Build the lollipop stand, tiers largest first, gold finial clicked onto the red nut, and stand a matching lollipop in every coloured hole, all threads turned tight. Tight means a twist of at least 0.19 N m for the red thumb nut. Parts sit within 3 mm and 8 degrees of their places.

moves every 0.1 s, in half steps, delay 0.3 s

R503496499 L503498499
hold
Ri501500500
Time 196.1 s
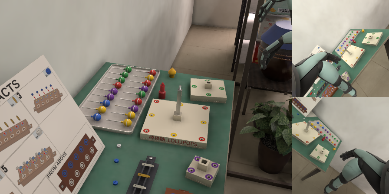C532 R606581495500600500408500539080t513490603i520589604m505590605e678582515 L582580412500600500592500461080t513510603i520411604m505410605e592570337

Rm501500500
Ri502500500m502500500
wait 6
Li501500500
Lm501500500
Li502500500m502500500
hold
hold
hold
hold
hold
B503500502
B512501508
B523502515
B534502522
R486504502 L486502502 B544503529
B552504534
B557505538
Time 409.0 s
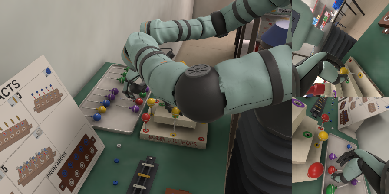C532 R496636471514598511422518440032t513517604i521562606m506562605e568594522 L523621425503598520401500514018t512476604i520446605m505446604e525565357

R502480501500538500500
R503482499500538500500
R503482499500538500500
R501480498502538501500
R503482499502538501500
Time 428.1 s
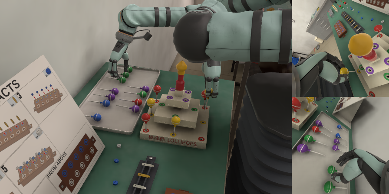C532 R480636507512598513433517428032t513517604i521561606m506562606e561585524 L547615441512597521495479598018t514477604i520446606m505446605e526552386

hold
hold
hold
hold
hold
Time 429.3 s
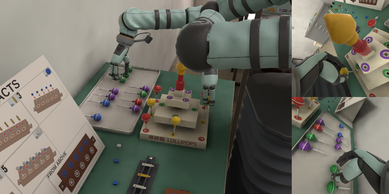C532 R481640507512598513434517427032t513517604i521561606m506562606e561586524 L547621441514597519502480598018t513477604i520446606m505446605e527558388

Rt500505500i500494500m500494500 L503508497
R501496498t500502500m500495500
Rt500504499i500498499m499497499
Rt501510497i499496498m499496497
Rt501515496i499495498m499495497
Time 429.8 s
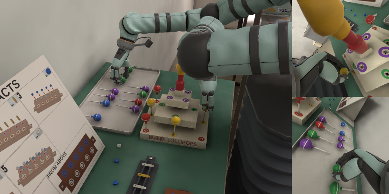C532 R481643507512599513434517427020t513522605i520555606m506555606e561587522 L547625441514597520502480598017t512477604i520447606m505446605e528562387

Rt501513496
Rt501513497i499494499m500493498
hold
Ri499493498
hold
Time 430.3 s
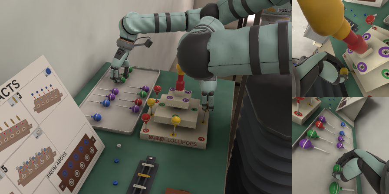C532 R480643507512598513434517427018t513524604i520554605m505555605e561587522 L546625441514597520502480598017t512477604i520447606m505446605e528562387

hold
hold
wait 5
R506470492501498498500 L501508498
R511444481499498493500 L501518498t501490498i499506498m500504499
R520432461495494482500 L503512497t500497499i500502499m500501499
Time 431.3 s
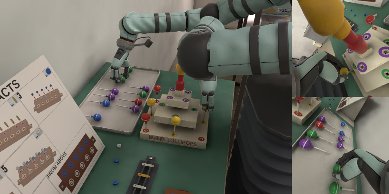C532 R480643507512598513434517427018t513523605i520553605m505554605e561587522 L546625441514597520502480598017t512477604i520447606m505446605e528562387

R530428439493490473500t500514496 Lt500501500i500499500m500499500
R534430425492488468500 L501498498t500501500i500498500m500499500
R536436420491486465500 L499494497t500501500i500498500m500498500
R537438418490486463500 L497474497502498501500t500502500i500498500m500497500
R538440416490488465500 L495456498503494503500t500505500i500493500m500494500
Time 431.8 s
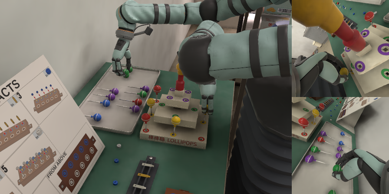C532 R485630499523597511440523423018t513523604i520553605m505554605e558582524 L547628441514597520502480598020t512478605i520446605m505445605e529564387

R540440415491488465500 L494458504507484508500t501504500i500494500
R541442418491488465500 L492468512512474512500
R535448426492488468500 L494474517512470512500
R529456436493490473500 L495478520512468512500
R517474462494496484500 L494480524513468515500m501500500
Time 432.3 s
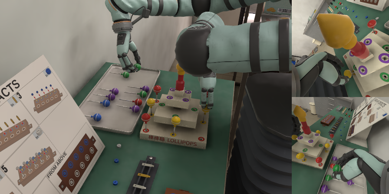C532 R496612475554584508461533414018t512523604i520553605m505554606e547572516 L545621442508597525494476597031t512483605i520439605m505439605e527558385

L494482524513468515500
L495484526514468513500
L493484525514470513500
L491484525514470513500
L492486523514470513500
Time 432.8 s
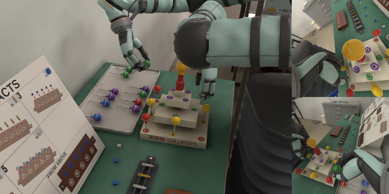C532 R501605464566575508472535411018t512523604i520553605m505554606e543569512 L542616449486592536469462587032t513483605i520438605m506439605e526555386

L490486522512470512500e503502508
L487484520512468512500
L483484519513468515500
L483484519513468515500
L482484516514470513500
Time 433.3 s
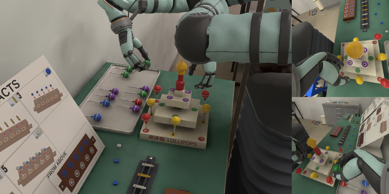C532 R501605464566575507471534411018t512523604i520553605m505554606e543569512 L538612456464585539451447570032t513483605i520438605m506439605e527554389

L479484512514470513500
R503496497 L476484509514468513500
L476484509513468515500
L475486506513470515500
L474486504514470513500
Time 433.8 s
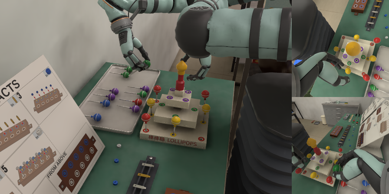C532 R501605464566575507471534411018t512523604i520553605m505554606e543569512 L531608461442574535441433545032t513483605i520438605m506439605e527551390

L474486504512470512500
L472486503511470514500
L472486503513468515500
Rt502514496i499495499 L475488502513468515500
L473490501514470513500
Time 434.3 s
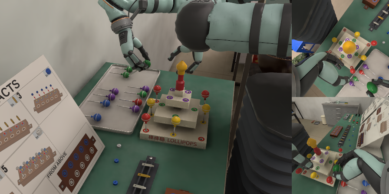C532 R502605464566575507471534411018t512523604i520553605m505554606e544569513 L524605463427563524440423521032t513483605i520438605m506439605e527548391

L472490503514470513500
L471494502512472512500
L471500502510476511500e504512506
L482500501506486507500
hold
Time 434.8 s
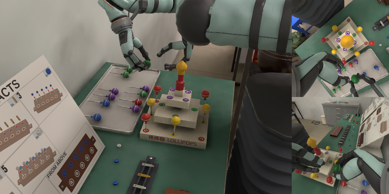C532 R502605464566575507471534411018t513523604i520554606m505554606e544569513 L514602464413550505450414491032t513483605i520438605m506439605e527546393

L502498496
hold
L500498496
L488504497
L477512496503502499500
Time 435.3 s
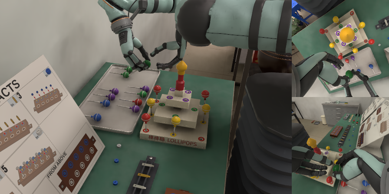C532 R502605464566575507471534411018t513523604i520554606m505554606e544569512 L510602464411546499454413483032t513483605i520438605m506439605e528547393

L477512496
L481508498t500497500i500503500m500503500
L490504498t500495500i500509500m500508500
L496500498t500495500i500505500m500505500
Lt500501500i500506500m500505500
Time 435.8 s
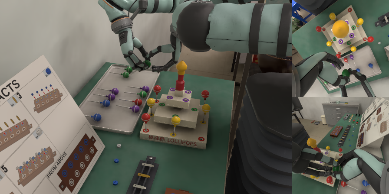C532 R502605464566575507471534411018t513523604i520554606m505554606e544569512 L506605464412547500454413483032t513483605i520438605m506439605e527550392

Lt500498500i500501500m499500500
Lt500493498i500503499m500502499
Rt500510497i500495498m500495498 Lt501488497i500504498m500503498
Rt500503499i500498499m500498499 Lt501486496i499505498m500505498
Rt500499500i500501500m500501500 Lt501487497
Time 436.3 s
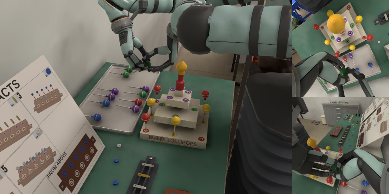C532 R502605464566575507471534411018t513523604i520554606m505554606e544569513 L504606464412547501454413483023t513481605i520446606m506445605e528551392

R501496498502500501500t500499500i499502500m500501500 Lt501487497i499506499
R499492497t500499500i499502500m500502500 Lm500505499
R489480495t500498500i500503500m500502500
R478470495t500495500i500506500m500506500 L503496497501500498500m499506498
R485476495t500496500 L511488494504492495500
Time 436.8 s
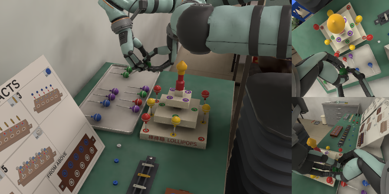C532 R502605464566575508471535411021t513521605i520555605m505556606e544569513 L504606464412547501454413483019t513478604i520447605m505446604e528551392

R494490499502502501500 L518482490507484490500
R489500519502504505500m500501499 L518484490509478484500
R479506541503504512500i501500500 L514488489512474483500
R477522560504506520500 L509490489513474482500
R481536572506508525500 L508492488513474482500
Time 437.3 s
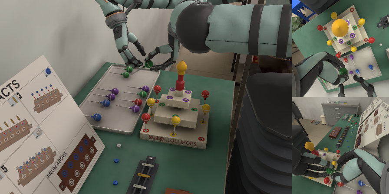C532 R498601464566575508471535411031t512517604i519561605m505562606e541566510 L506604463414551497451416478018t513477604i520446605m505446605e527549391

R482540580507510527500e531532534 L508492486513472482500
R484542580507510527500 L508492486511472481500
R484544579507510527500 L508492486511472481500
R485546577507508527500 L508492486513472482500
R485546577509508528500 L507494485513472482500
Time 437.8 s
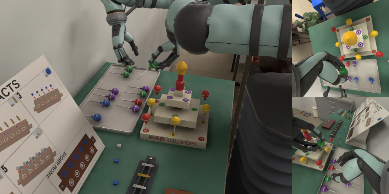C532 R490610484550587507457532416032t512517604i520561605m505562605e548572519 L509603459429568482446430453018t513477604i520446605m505446605e525549386

R485548577509510528500 L506494483513474482500
R486550575507510527500 L506494483513474482500
R486550570507510527500 L505494485513472482500
R491550555506508525500 L507496485511472481500
R494546537505506518500 L507496484511472481500
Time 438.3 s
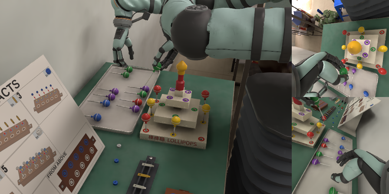C532 R485625506527596510442525422032t512517604i520561605m505562605e558579526 L511602456448582474450447432018t513477604i520446605m505446605e524550380

R499528517502502510500 L506496483513472482500
L506498483513474482500
L506500483513474482500
L505502485513472482500
L506506487511472481500t500489497
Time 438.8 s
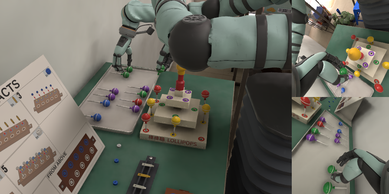C532 R482636518512598513435518426032t512517604i520561605m505562605e563584527 L513602452469591473461462416018t513477604i520446605m505446605e523551373

L503510488510474483500
L501516492511478485500
L501520494509482489500
L502512496505490494500
hold
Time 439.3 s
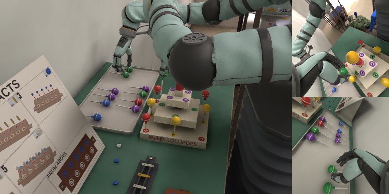C532 R482636518512598513435518426032t512517604i520561605m505562605e563584527 L515604449493597478479477405018t512477604i520447605m505446605e523556365

hold
L503496499
hold
hold
R502496496
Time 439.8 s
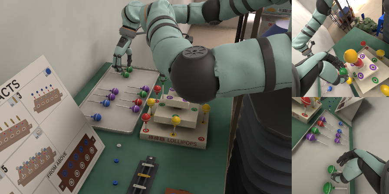C532 R482636518512598513435518426032t512517604i520561605m505562605e563584527 L515608449500598482486482403018t512477604i520447605m505446605e524560363

R500494496
hold
hold
hold
hold
hold
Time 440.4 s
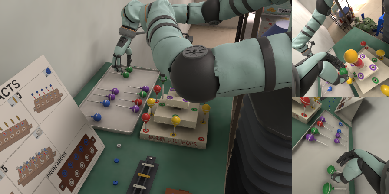C532 R482636517512598513435518426032t512517604i520561605m505562605e563583527 L515607449500598482486482403018t512477604i520447605m505446605e523560363

hold
R508512497 L502508496509500500500
R511526496 L501518494517500501500
R508526497 L501522494513500501500
R505522498t500503500i500497500m500498500 L502520496
R503514499t500505500i500495500m500492500 L503518499t502489497i499507497m500506497
R503504499t500505500i500495500m500490500 L503516499
Rt500504500i500495500m500495500 L503508499
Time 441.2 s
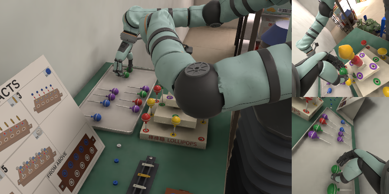C532 R483641517512598513435518426031t512517604i520561605m505562605e563585526 L515612448500600490486490401018t512477604i520447605m505446605e525565359

Rt500499500i500495500m500501500
Rt500504499i499498499m500499499 Lt501490498i499505499m500504499
Rt501510498i499497499m500495499 Lt501492499i499504499m501503499
Rm500495499
hold
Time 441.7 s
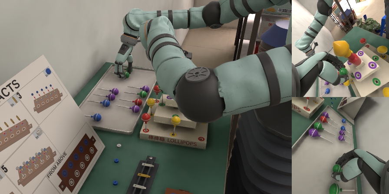C532 R483643517512598513435518426021t512521605i520554605m505555605e563586525 L515615449500599490486490401018t513478604i520447605m505447604e526567359

Rt501509498i499495499m500494498 Lt501492498
Rt500509498
hold
Lt501491498m499504498
Li499505499
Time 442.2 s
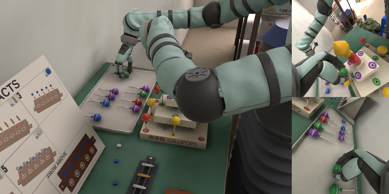C532 R483643517512598513435518426019t513523604i520554605m506554605e563586525 L515615449500599490486490401019t513478605i520447605m506446605e526567360

hold
Lt501489497i499506498m500506498
hold
hold
hold
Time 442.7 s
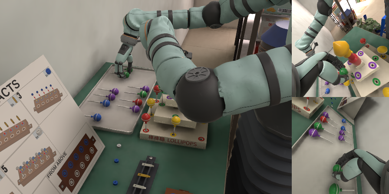C532 R483643517512598513435518426018t513523605i520554605m506554605e563586525 L515615449500599490486490401019t513478604i519447605m505446604e526567360

hold
hold
L502482496
L502468496
Ri500497499m499494498 L501464498
L501466498
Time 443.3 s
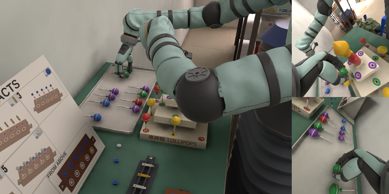C532 R483643517512598513435518426018t513523605i520554605m506554605e563586525 L515615449500599490486490401019t513478604i519447605m506447604e526566359

L503478499
hold
L503496497
hold
hold
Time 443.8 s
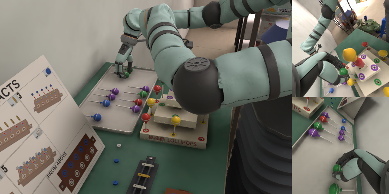C532 R483643517512598513435518426018t513523605i520554605m505554605e563586525 L515608449500600490486490401019t513478604i519447605m506447604e524563359

hold
hold
hold
hold
hold
hold
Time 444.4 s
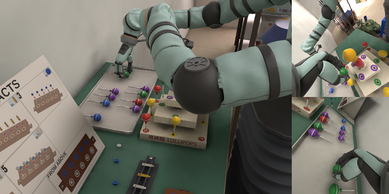C532 R483643517512598513435518426018t513523605i520554605m505554605e563586525 L515607449500599490486490401019t513478604i519447605m506447604e524563359

hold
hold
hold
hold
hold
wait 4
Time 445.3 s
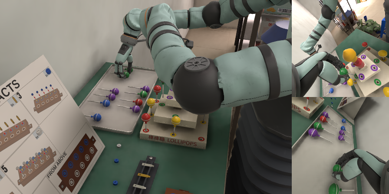C532 R483643517512598513435518426018t513523605i520554605m505554605e563586525 L515607449500599490486490401019t513478604i519447605m506447604e524563359

hold
hold
Rt499510497
L501500498
L500510500499502502500
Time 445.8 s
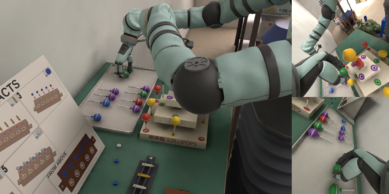C532 R483643517512598513435518426018t513523605i520554605m505554605e563586525 L515607449500599490486490401019t513478604i519447605m506447604e524563359

L502518501498502504500
L503520499
L503520497
L502518496
L501514498
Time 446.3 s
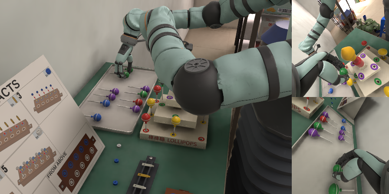C532 R483643517512598513435518426018t512523604i520554605m505554605e563586525 L515610449499599489485489402019t513478604i519447605m506447604e525564360

L503508499
hold
hold
hold
hold
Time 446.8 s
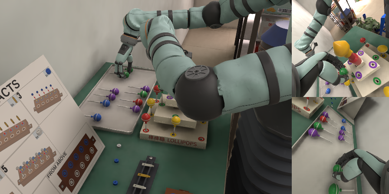C532 R483643517512598513435518426018t512523604i520554605m505554605e563586525 L515615449499599489486489402019t513478604i519447605m506447604e526567360

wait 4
Rt501509498i500498500m500493497
hold
hold
L502506496
L502516496t500491498i500504499m500505498
L503514499t500496499i500502499m500502499
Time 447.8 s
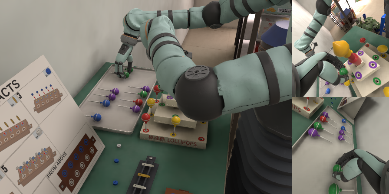C532 R483643517512598513435518426018t512523604i520554605m505554605e563586525 L515615449499599489486489402019t513478604i519447605m506447604e526567360

Lt500501500i500499500m500499500
Lt500501500m500499500
L502494496499502502500t500502500i500498500m500498500
L500478500498504504500t500502500i500498500m500498500
L500460504498504505500t500504500i500495500m500495500
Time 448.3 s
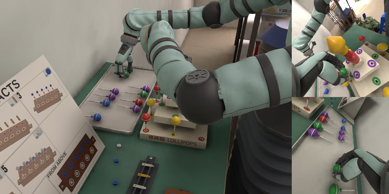C532 R483643517512598513435518426018t512522604i520554606m505554605e563586525 L515618449499599489486489402020t512479604i520446605m506446605e526569360

L499462506494508513500t500502500i500495500m500495500
L498474505489516524500i500495500
L498482505489518530500m500498500
L495486506487518529500
L492488507487520529500
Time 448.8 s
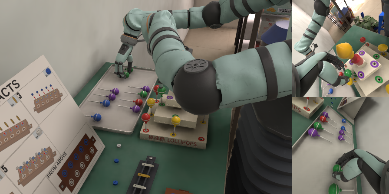C532 R483643517512598513435518426018t512522604i520554606m505554605e563586525 L514612450493599487482485403029t512483604i520441605m506441605e525564362

L492490507487520529500
L491494505487518529500
R502494496 L490494507487518529500
R503476493 L490494507487520529500
R507454485499498497500 L490496507487520529500
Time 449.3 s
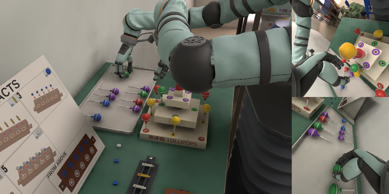C532 R483643517512598513435518426018t512522604i520554606m505554605e563586525 L511609452462590479471467410031t512483604i520439605m506439605e523557369

R514442465499496488500 L493496510487518529500
R519436443496492479500t501511498i499497499 L495496511489518530500
R524438427493490473500t501512497i499496499m500492497 L500496511489520530500e505502524
R526442417492490470500t501514496i499495498m500492496 L504494511487520529500e506502527
R527446416492490470500 L510494511487518529500
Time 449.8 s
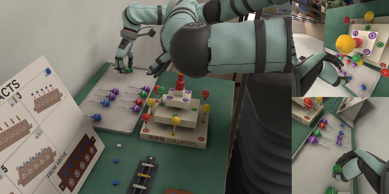C532 R485635513515598513437520425018t512522604i520554606m505554605e563584527 L507608455435573478468448421031t512483604i520439605m506439605e523554375

R528448414492490470500 L517496512487518529500
R530448415493490471500i500496499 L520498509487520529500
R530450415493490471500 L519498506487520529500
R529450412492490470500 L519498506487518529500
R529450412492490470500 L520498505489518530500
